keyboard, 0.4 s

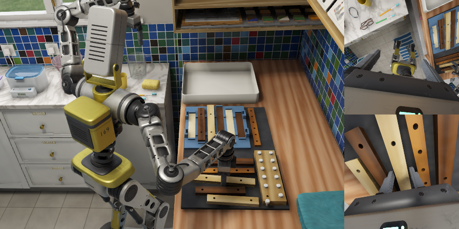R 148 1100 1012, 0 100 0, 16 0 99, 42. L -228 705 1515, 0 100 0, 79 0 -62, 110. Base. Camera 1132, -3 60 80, 100 6 0

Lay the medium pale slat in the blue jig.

R> x40
